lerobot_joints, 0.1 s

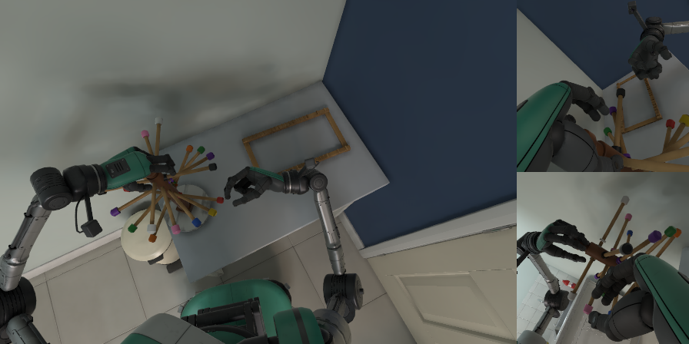R joints 22 31 2 109 121 -76 39, 415 -124 346, -53 84 12, 84 54 -6, 14, tips 15 32 125, 24 61 126, 6 61 125, -10 40 66, -21 39 59. L joints 85 43 -48 106 98 -71 -8, 484 40 393, 11 -26 -96, -36 89 -28, 54, tips 15 -12 124, 24 -81 125, 6 -81 125, -10 -42 64, -22 -39 60. Torso joints 238. Base. Camera 207 -155 1079, 33 -6 -94, -20 -98 -1
{"right_j1.pos": 22.0, "right_j2.pos": 30.8, "right_j3.pos": 2.4, "right_j4.pos": 109.2, "right_j5.pos": 120.6, "right_j6.pos": -76.4, "right_j7.pos": 39.1, "right_grip.pos": 15, "right_thumb_x.pos": 15.1, "right_thumb_y.pos": 32.0, "right_thumb_z.pos": 124.8, "right_index_x.pos": 23.9, "right_index_y.pos": 61.5, "right_index_z.pos": 125.5, "right_middle_x.pos": 5.8, "right_middle_y.pos": 61.0, "right_middle_z.pos": 125.4, "right_ring_x.pos": -9.6, "right_ring_y.pos": 40.4, "right_ring_z.pos": 66.0, "right_little_x.pos": -20.8, "right_little_y.pos": 39.1, "right_little_z.pos": 59.2, "left_j1.pos": 85.1, "left_j2.pos": 43.5, "left_j3.pos": -48.2, "left_j4.pos": 105.6, "left_j5.pos": 97.7, "left_j6.pos": -71.5, "left_j7.pos": -8.3, "left_grip.pos": 56, "left_thumb_x.pos": 15.0, "left_thumb_y.pos": -12.1, "left_thumb_z.pos": 124.3, "left_index_x.pos": 23.8, "left_index_y.pos": -80.8, "left_index_z.pos": 125.4, "left_middle_x.pos": 6.4, "left_middle_y.pos": -81.1, "left_middle_z.pos": 125.5, "left_ring_x.pos": -10.4, "left_ring_y.pos": -41.9, "left_ring_z.pos": 63.9, "left_little_x.pos": -21.7, "left_little_y.pos": -39.5, "left_little_z.pos": 59.6, "t1.pos": 238.3, "forward.pos": 0.0, "left.pos": 0.0, "turn_left.pos": 0.0}

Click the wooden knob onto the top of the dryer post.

{"right_j1.pos": 22.1, "right_j2.pos": 30.8, "right_j3.pos": 2.4, "right_j4.pos": 109.1, "right_j5.pos": 120.6, "right_j6.pos": -76.5, "right_j7.pos": 39.1, "right_grip.pos": 15, "right_thumb_x.pos": 15.0, "right_thumb_y.pos": 32.1, "right_thumb_z.pos": 124.8, "right_index_x.pos": 24.0, "right_index_y.pos": 61.6, "right_index_z.pos": 125.6, "right_middle_x.pos": 5.8, "right_middle_y.pos": 61.1, "right_middle_z.pos": 125.5, "right_ring_x.pos": -9.7, "right_ring_y.pos": 40.4, "right_ring_z.pos": 65.8, "right_little_x.pos": -21.4, "right_little_y.pos": 39.0, "right_little_z.pos": 58.9, "left_j1.pos": 85.3, "left_j2.pos": 42.9, "left_j3.pos": -48.2, "left_j4.pos": 104.9, "left_j5.pos": 98.1, "left_j6.pos": -71.9, "left_j7.pos": -8.0, "left_grip.pos": 56, "left_thumb_x.pos": 15.1, "left_thumb_y.pos": -12.1, "left_thumb_z.pos": 124.3, "left_index_x.pos": 23.8, "left_index_y.pos": -81.0, "left_index_z.pos": 125.4, "left_middle_x.pos": 6.3, "left_middle_y.pos": -81.2, "left_middle_z.pos": 125.4, "left_ring_x.pos": -10.4, "left_ring_y.pos": -39.9, "left_ring_z.pos": 68.9, "left_little_x.pos": -21.4, "left_little_y.pos": -39.5, "left_little_z.pos": 59.6, "t1.pos": 238.2, "forward.pos": 0.0, "left.pos": 0.1, "turn_left.pos": 0.0}
